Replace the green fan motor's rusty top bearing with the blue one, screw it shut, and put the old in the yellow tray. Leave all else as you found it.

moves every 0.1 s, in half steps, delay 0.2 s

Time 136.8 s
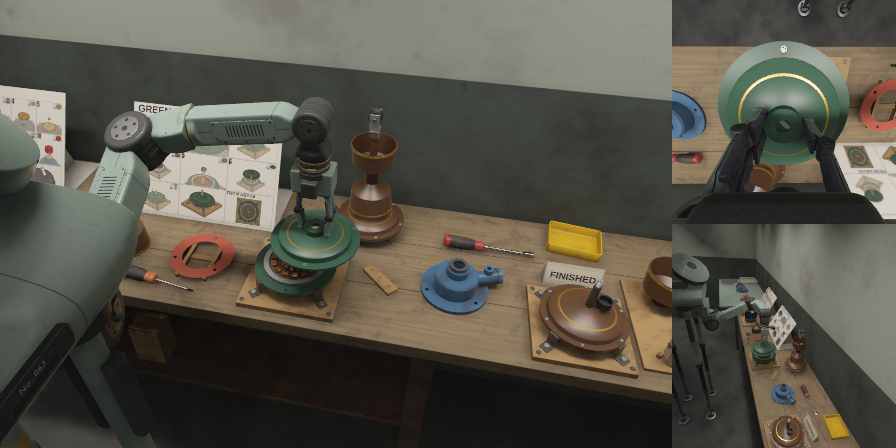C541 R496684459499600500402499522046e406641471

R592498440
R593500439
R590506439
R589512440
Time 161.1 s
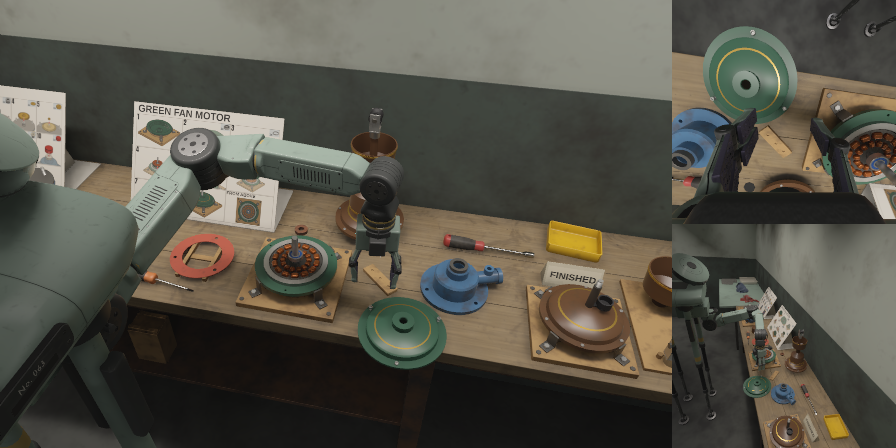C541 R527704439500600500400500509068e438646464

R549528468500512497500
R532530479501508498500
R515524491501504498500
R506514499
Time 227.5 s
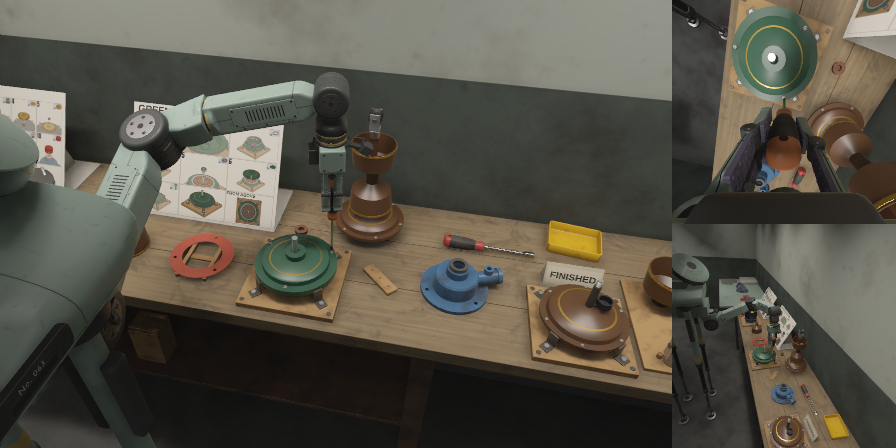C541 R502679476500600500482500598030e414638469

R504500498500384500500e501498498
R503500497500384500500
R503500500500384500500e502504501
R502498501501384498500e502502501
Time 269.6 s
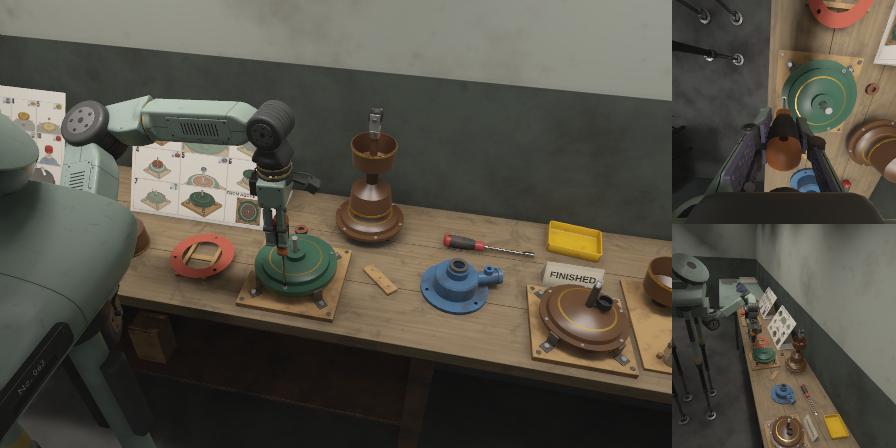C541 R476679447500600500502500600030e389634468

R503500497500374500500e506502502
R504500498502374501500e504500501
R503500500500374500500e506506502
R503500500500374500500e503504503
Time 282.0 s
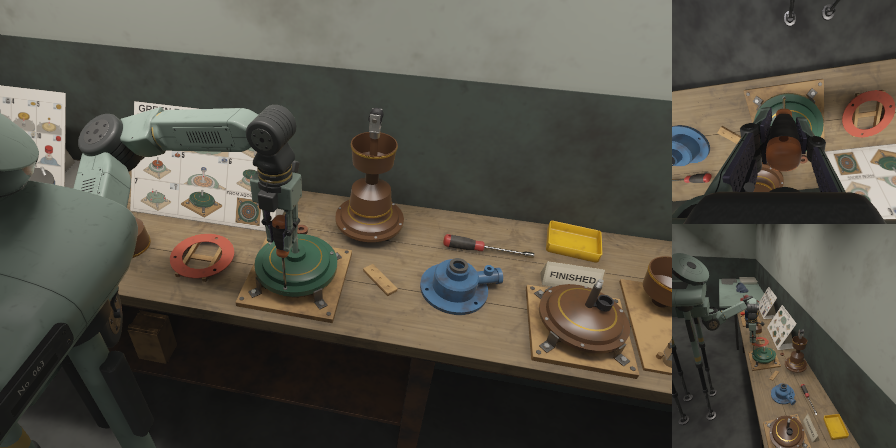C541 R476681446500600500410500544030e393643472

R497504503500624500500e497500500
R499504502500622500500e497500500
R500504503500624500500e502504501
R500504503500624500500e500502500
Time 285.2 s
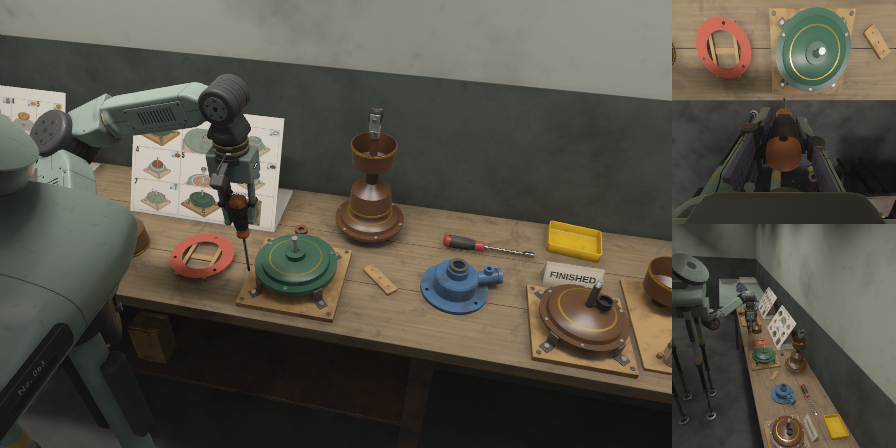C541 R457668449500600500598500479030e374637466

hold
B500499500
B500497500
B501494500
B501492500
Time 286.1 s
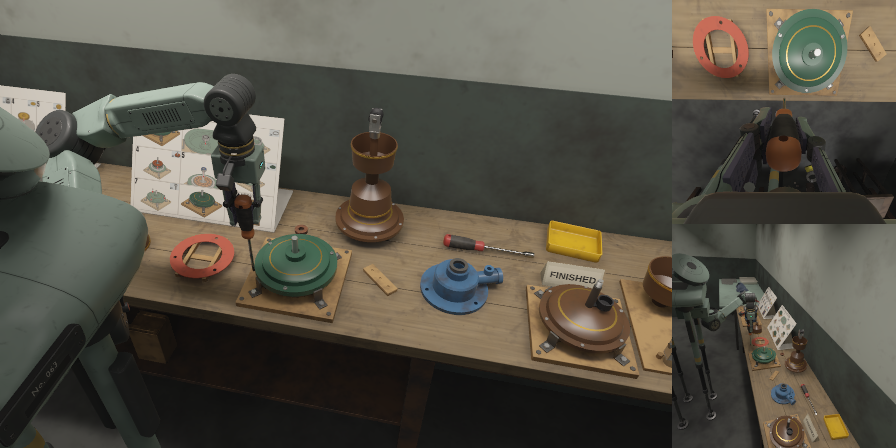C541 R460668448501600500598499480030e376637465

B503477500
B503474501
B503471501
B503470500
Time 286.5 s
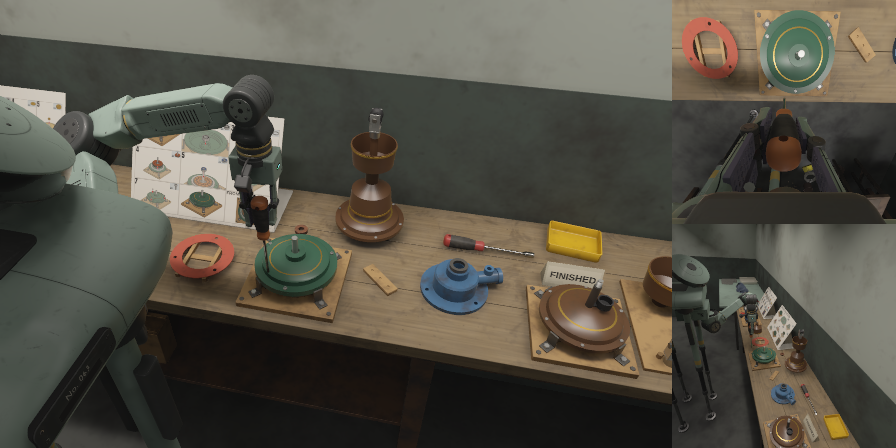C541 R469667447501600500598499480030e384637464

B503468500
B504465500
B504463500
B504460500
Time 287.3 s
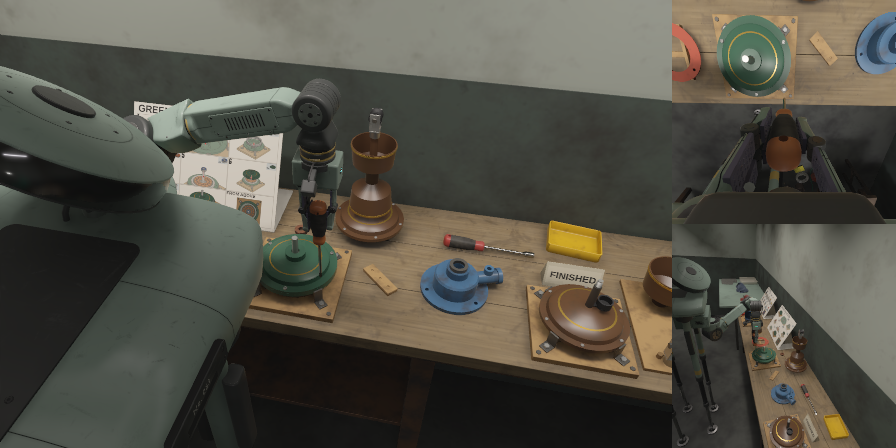C541 R498667444501600500598499480030e413637461

B505454501
B505454501
B505454500
B505452500
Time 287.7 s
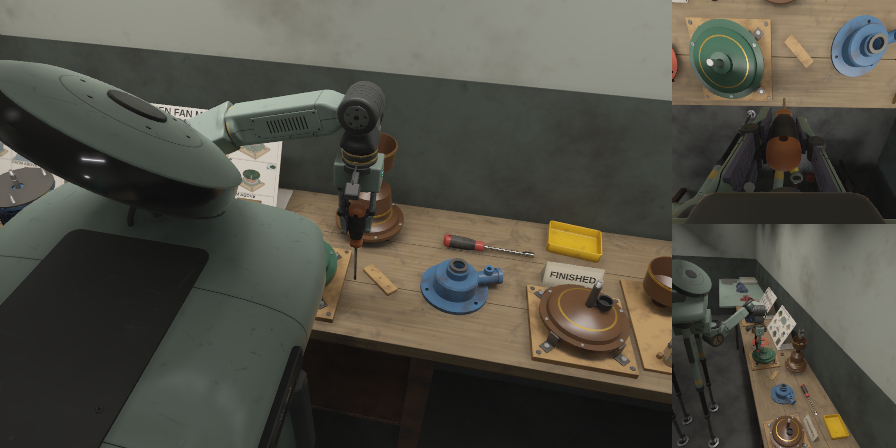C541 R517668442500600500598500480030e431637459

B505451500
B505451501
B505453501
B505454500
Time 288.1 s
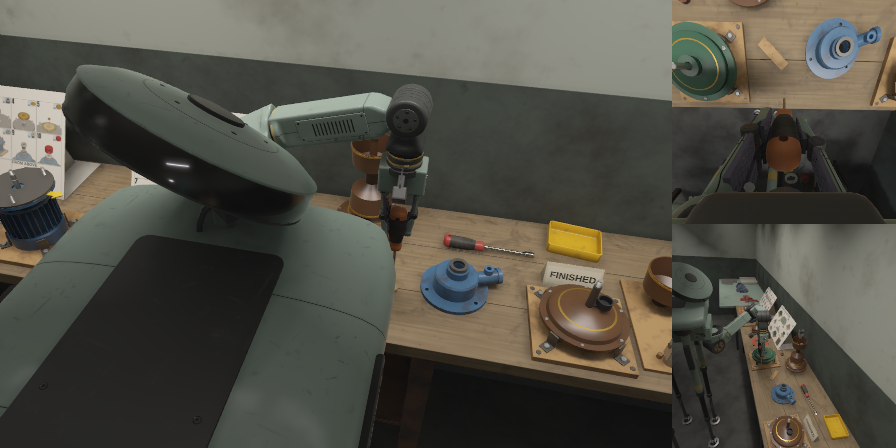C541 R537668440501600500598499480030e450637456

B505453500
B505454500
B505454501
B505456501
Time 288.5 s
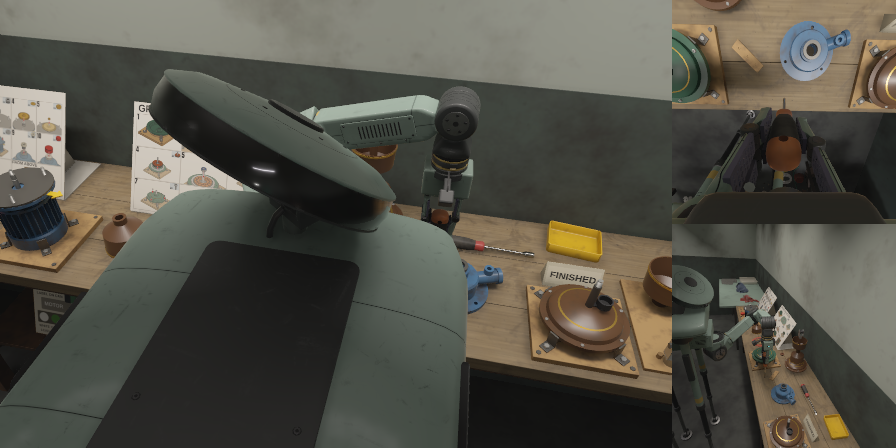C541 R556668438501600500598499480030e470637454

B505457501
B504459500
B504459500
B504461500
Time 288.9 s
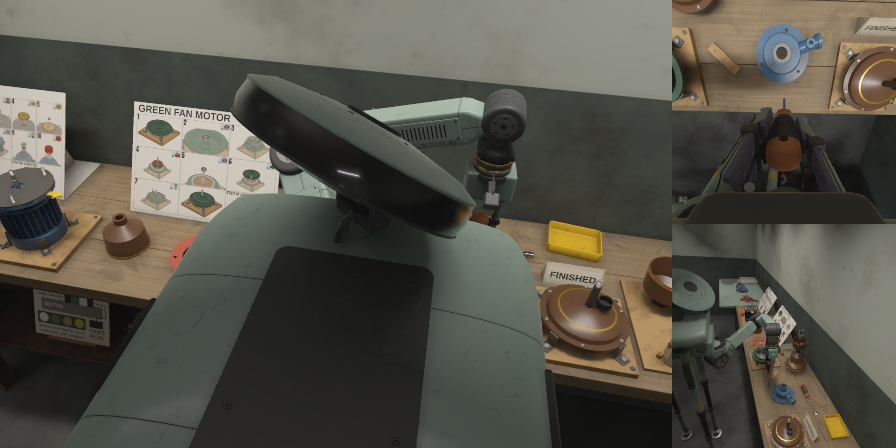C541 R574668436501600500598499481030e488637452

B504464500
B504466500
B503468500
B503470501
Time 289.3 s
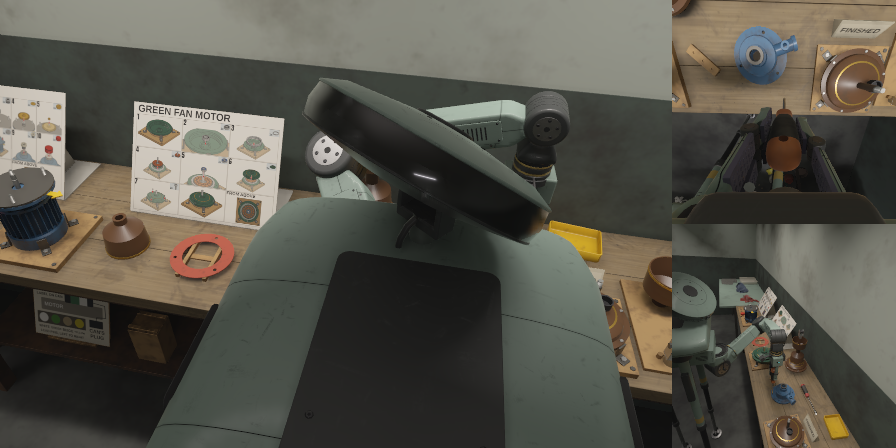C541 R590668434500600500598500480030e504637450

B503472501
B503474500
B502477500
B502481500
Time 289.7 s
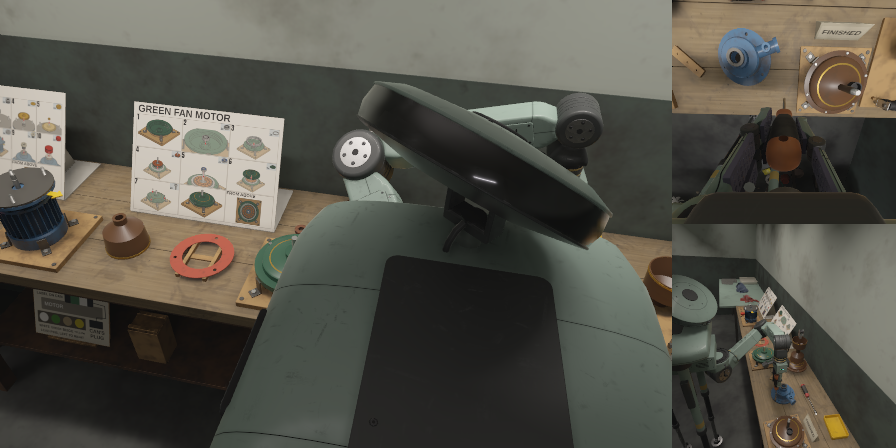C541 R602668433501600500598499481030e517637449

B502484500
B502486500
B501489500
B501492500
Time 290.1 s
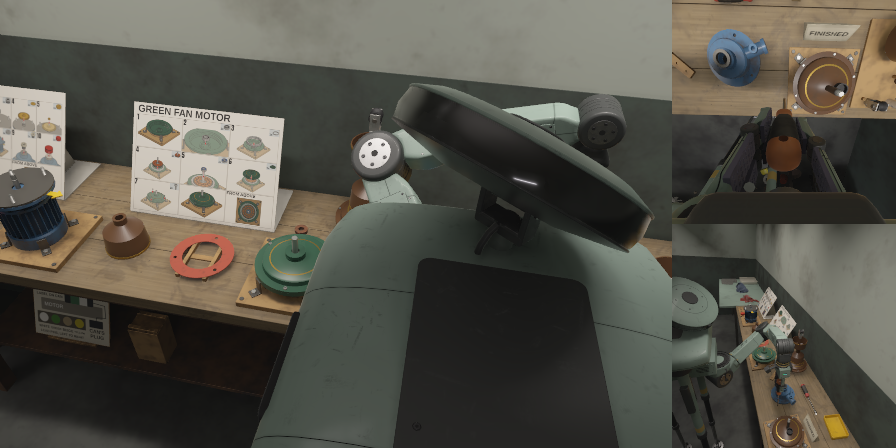C541 R610668432501600500598499481030e525637448

B500495500
hold
hold
hold
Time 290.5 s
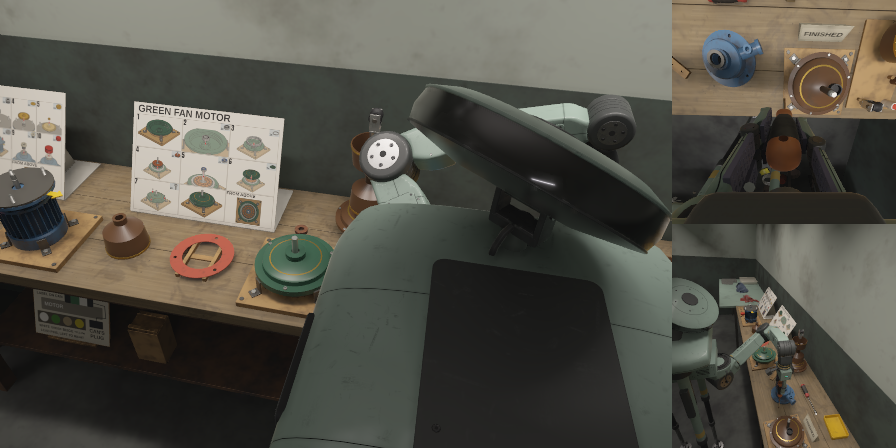C541 R613668431500600500598499481030e529637447

hold
hold
R493500518500490503500
R488500540502480507500
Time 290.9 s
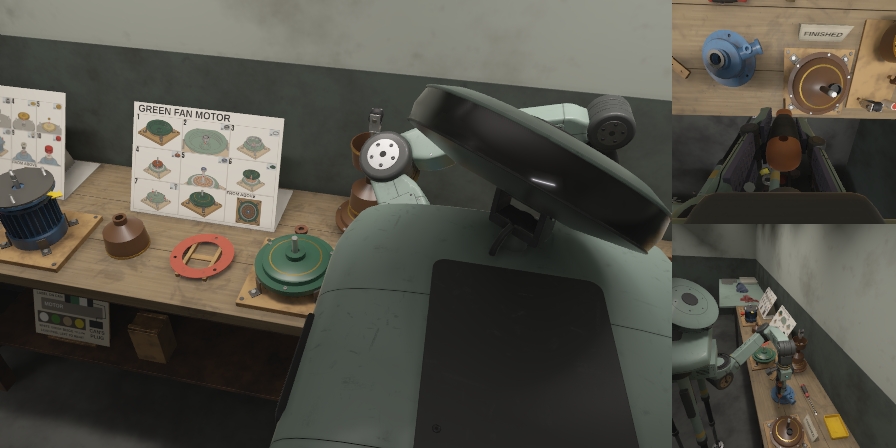C541 R613668431501600500598499481030e529637447

R481500564504468511500
R475500578505460512500
R469498591509452515500
R467498600511448514500
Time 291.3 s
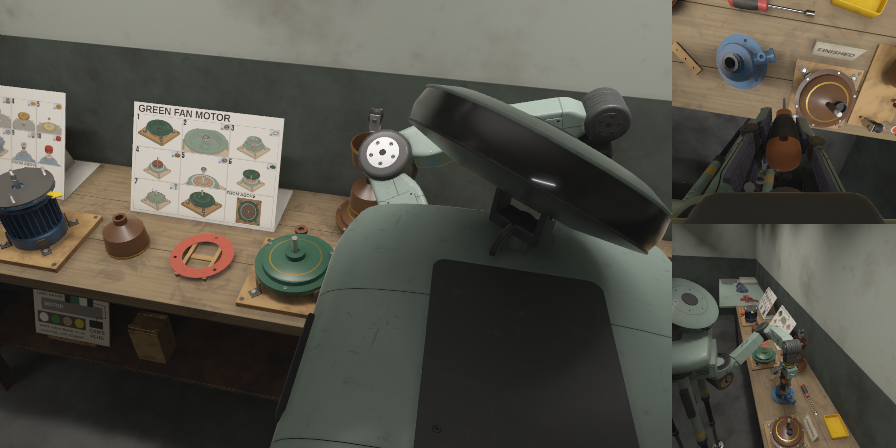C541 R610668441495600501600505497030e528635446

R468498603513446516500
R468500603516448515500
R468500603519448515500
R468498603519448515500
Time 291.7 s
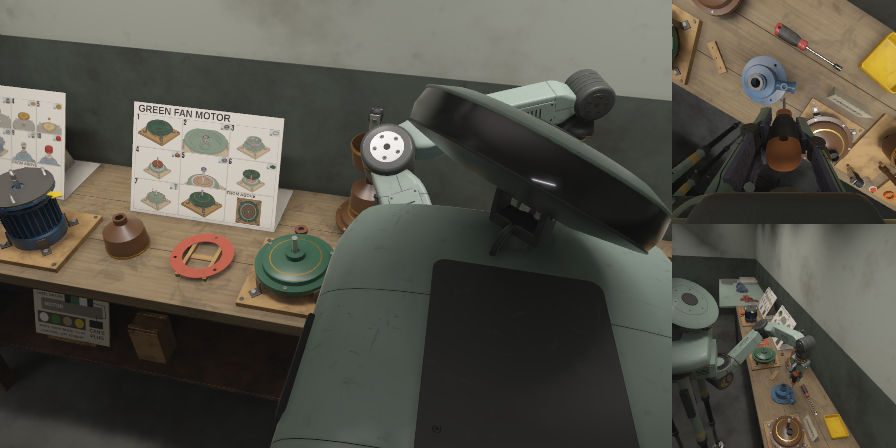C541 R603668461483599503593515534030e527631444

R468498606520448514500
R469500601523450513500
R468502603524450515500
R468504603525450513500
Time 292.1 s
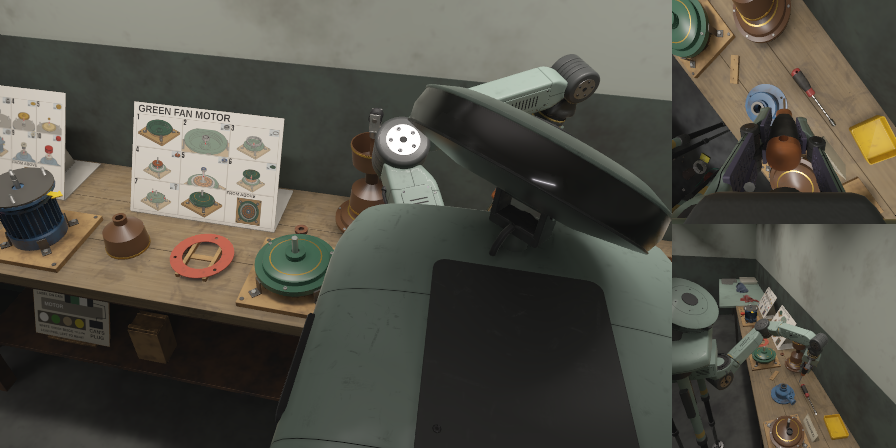C541 R597668482471596507572517567030e532628443

R470514600527454512500
R471528598527454512500
R476552583524462509500
R481574564519472508500
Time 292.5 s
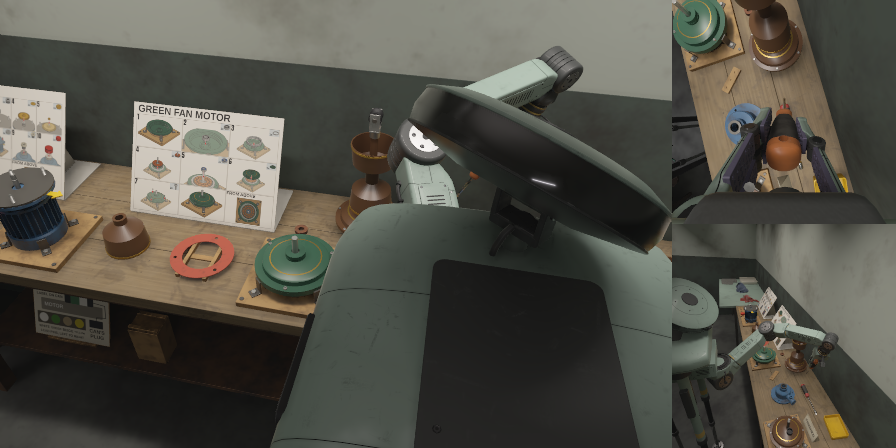C541 R590670503460591510543509590030e540628446

R490594538513484506500
R499602514
R502594501
R501578498
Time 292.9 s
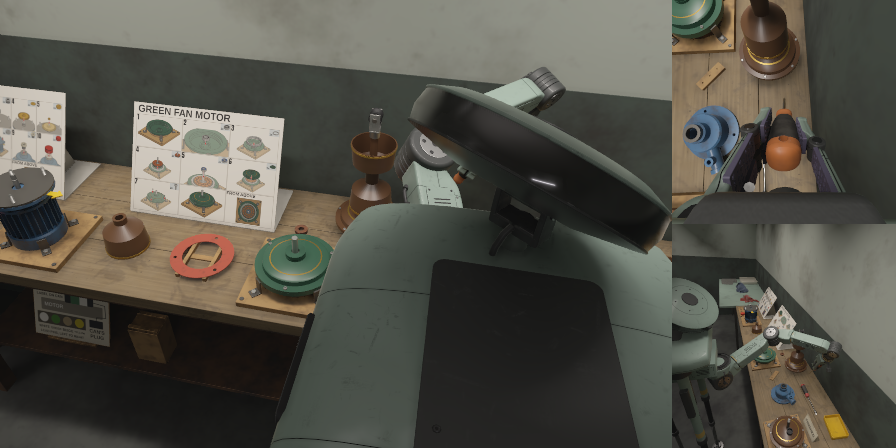C541 R587685515453588512526501597030e545635450

R501554498
R501532498
R500514500
R503508500
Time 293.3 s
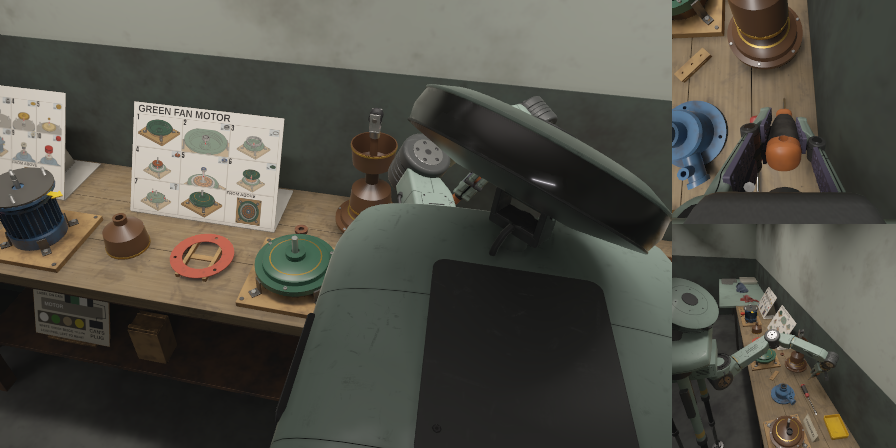C541 R587700514453588512526500597030e543642453

R517514495498500493500
R532524493496500486500
R538530492495500481500
R539530490495500481500
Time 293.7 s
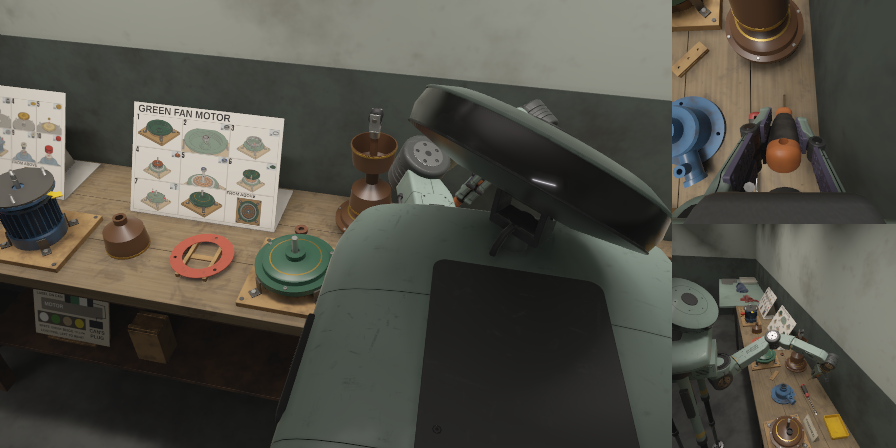C541 R589702514456589512526500597030e543643453

R537530489495500481500
R536532491494500482500
R532536493494500482500
R530536491497500482500
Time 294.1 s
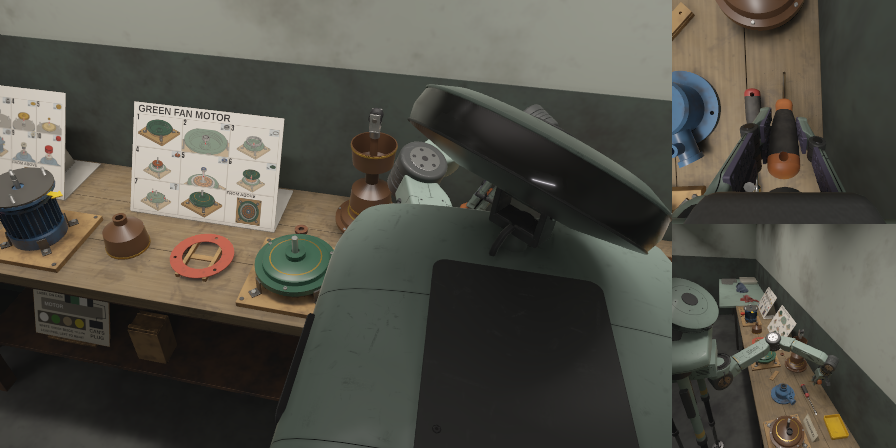C541 R597709512467594509526500597031e543648455

R528538492497500482500
R526538493495500481500
R522542495495500481500
R521542494495500481500
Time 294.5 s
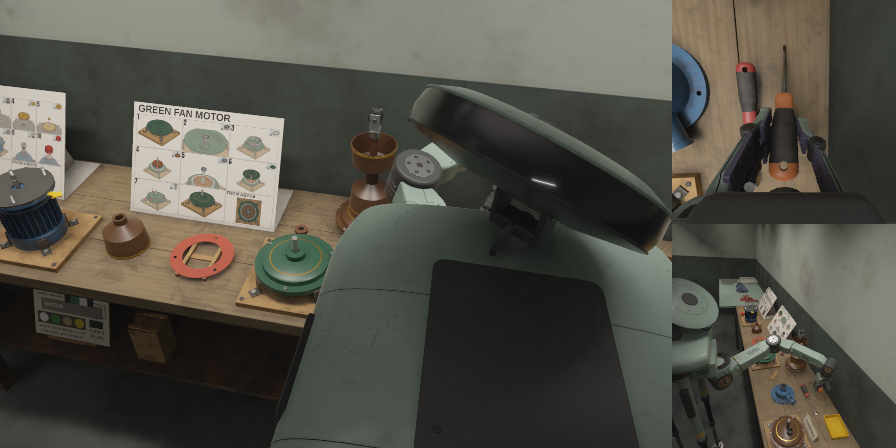C541 R603716510478597506526500597031e542653456

R518544494494500482500
R517542496494500482500
R513542497497500482500
R510540498497500482521
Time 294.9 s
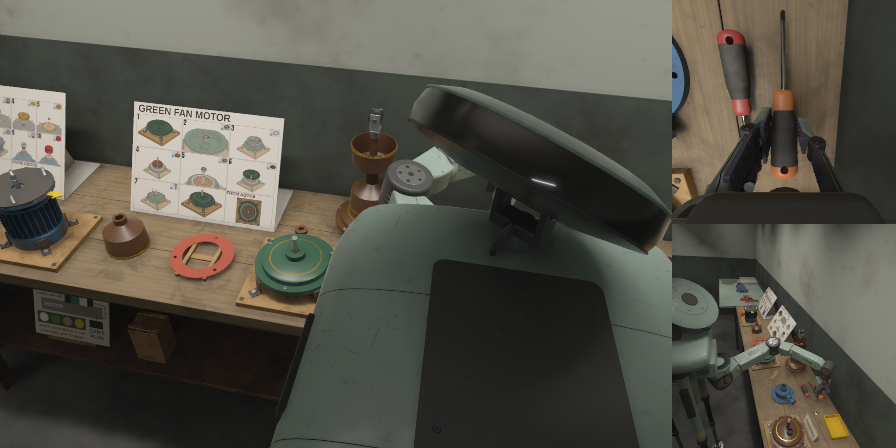C541 R607725509490600502526501597031e539659456

R507526498
R503510500
hold
hold
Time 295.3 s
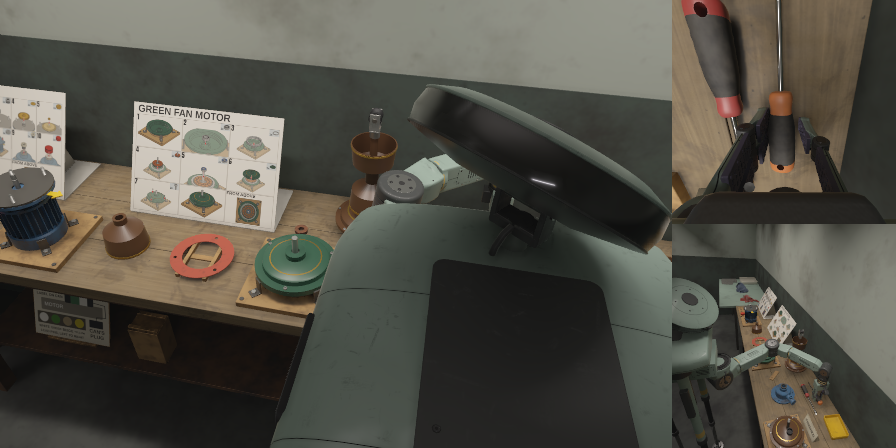C541 R609732509500600500526500597041e535665456

hold
hold
hold
R500480500
R500458500
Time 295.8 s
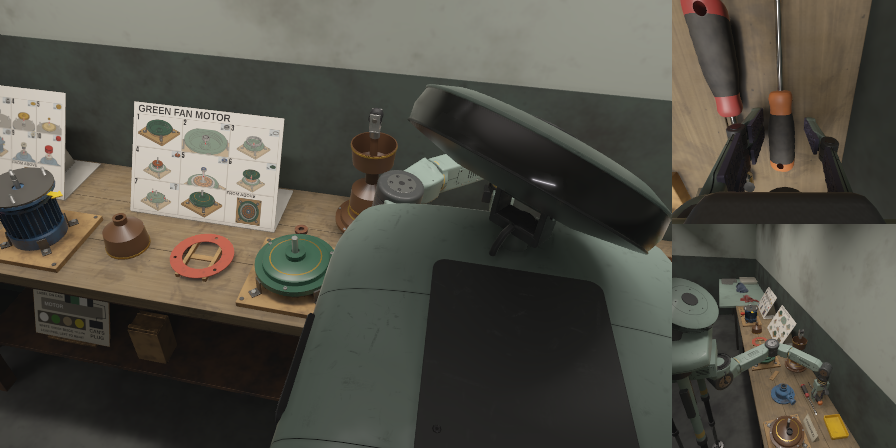C541 R609731509500600500526500597052e535665456

R497432497
R494418492
R487406481
R477404468500502500504
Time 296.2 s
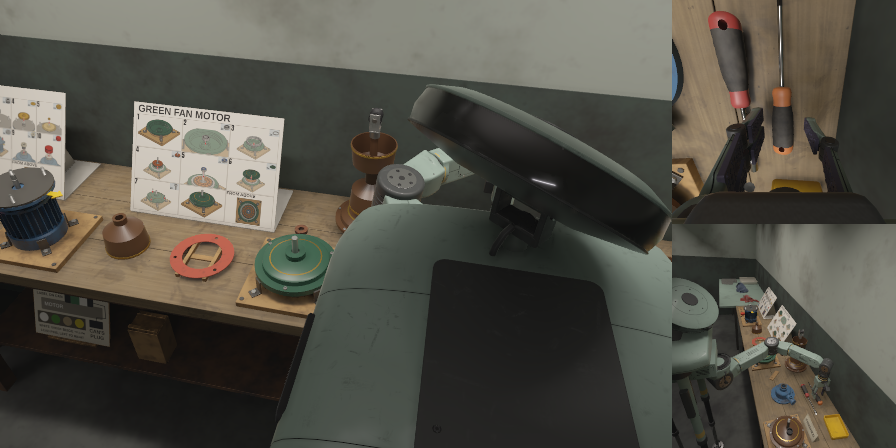C541 R608722508500600500526500597052e535661456

R461418453500504500500
R449436435498504499500
R440464425497504500500
R435482418497506500500
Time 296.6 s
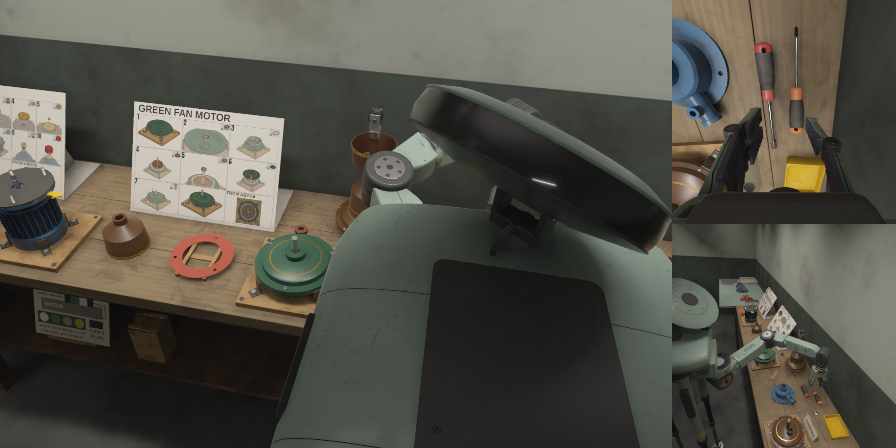C541 R603703500500600501528499596056e528651452

R425494421499508502500
R418500430499508502500
R409502441497508500500
R403502451496510499500
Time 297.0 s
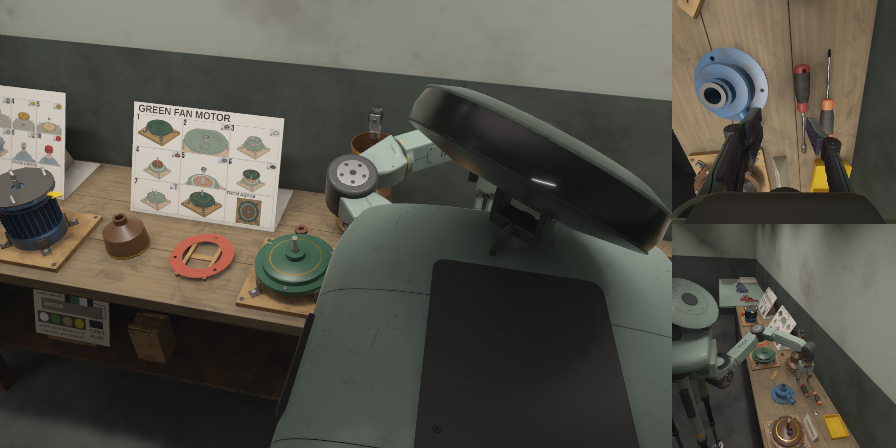C541 R588699484500600501532499595056e511647443

R397502465497512500500
R391502475497512500500
R389502484499512502500
R393500492499512502500
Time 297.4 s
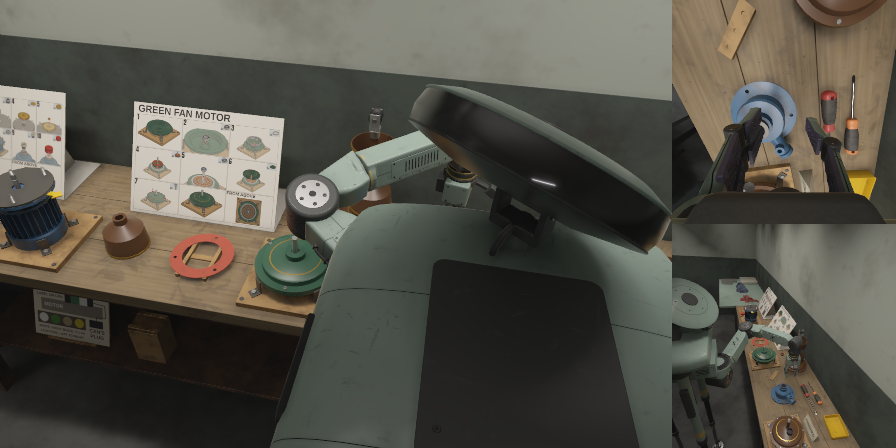C541 R568699475500600501539499592056e493649430

R390500498499512502500
R391502501497512500500
R392502502500512500500e466488431
R390502505500512500500e470482429
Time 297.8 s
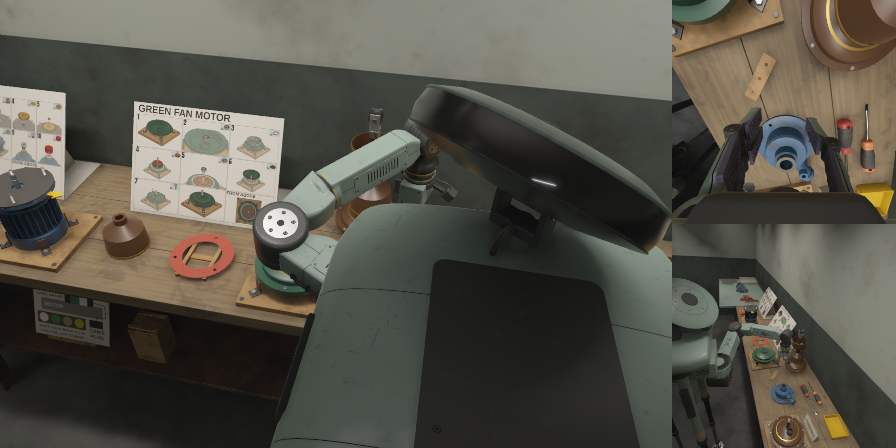C541 R545699474500600500547500588056e481653415

R388498504500512500500
R391500507499514502500
R393500513500514503500
R392500518500512503500
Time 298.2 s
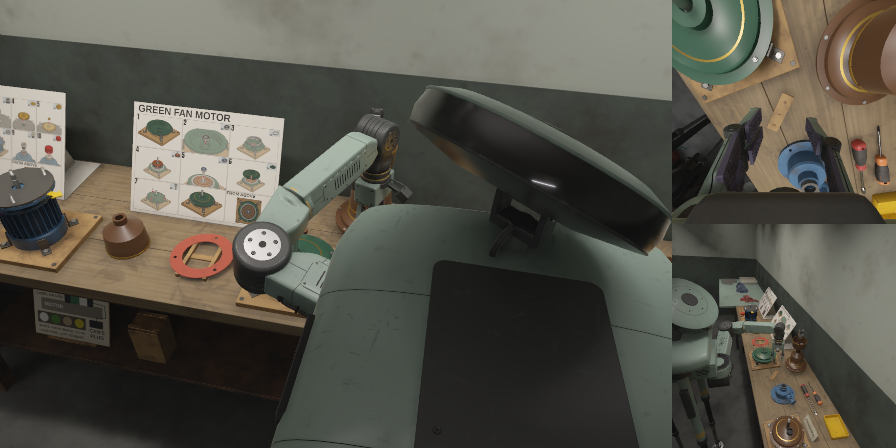C541 R523699475501600500555500584056e474653401

R395502528500512500500e495494483
R402502541500512500500e504478498
R413500558502512501500e513482526
R426500574500510503500
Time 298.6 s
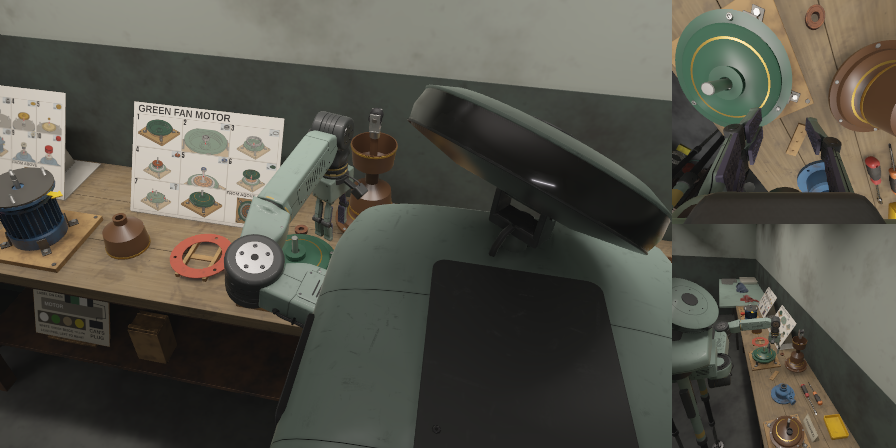C541 R500700480501600500562500578056e471655395

R444502591500510503500
R457506599502508501500
R470522600502506501500
R475544591502504501500
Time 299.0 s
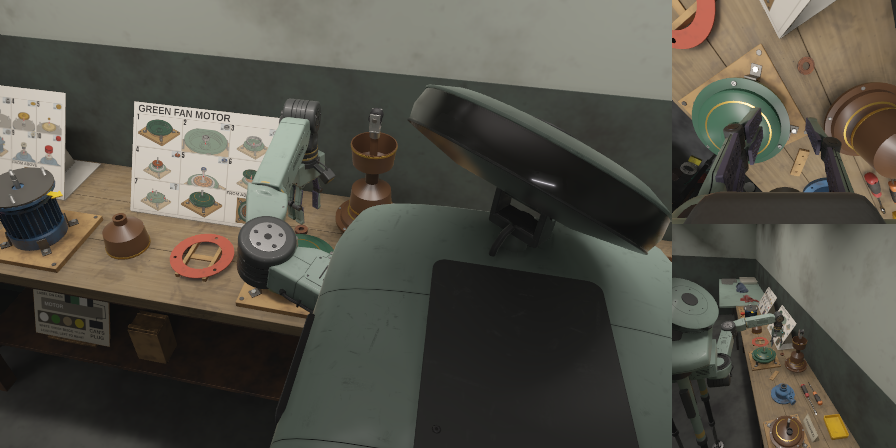C541 R486700495501600499568500573056e475653405

R484566570503504503500
R491574542
R499566520
R501556508
